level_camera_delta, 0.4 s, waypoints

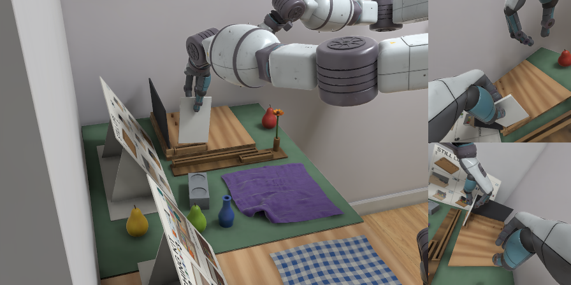R 118 576 1425, 0 100 1, -99 0 10, 22, tips 22 37 154, 30 79 155, 6 79 155. L -51 622 1275, -9 100 -3, 29 -1 -96, 1, tips 21 -46 154, 30 -66 155, 6 -69 154. Base. Camera 807, 0 51 86, 100 -1 0

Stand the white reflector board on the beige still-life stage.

R500500500500500500501t500500500 L492501499500500502499t501489497i500508497m500502499 B500500500
